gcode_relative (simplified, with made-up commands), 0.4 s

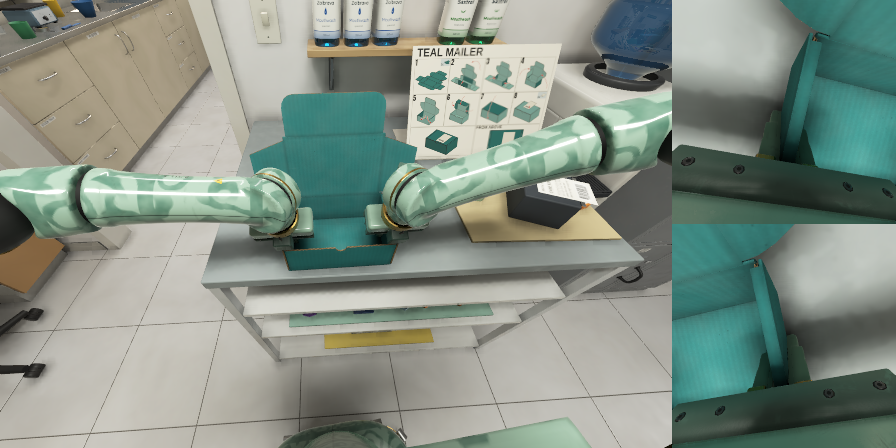R 515 -166 23, 40 -3 -92, -6 -100 0, 10. L 527 44 20, 38 -3 -93, -6 -100 1, 9. Base. Head -8 50. Camera 192 -10 454, 64 -9 -76, -14 -99 0

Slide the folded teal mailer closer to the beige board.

T1 G91 G1 X43.0 Y-27.2 Z0.1 A0.0 B-0.1 C-0.3 S8.4
T2 G91 G1 X43.5 Y-27.9 Z0.8 A0.2 B-0.2 C-0.7 S0.0
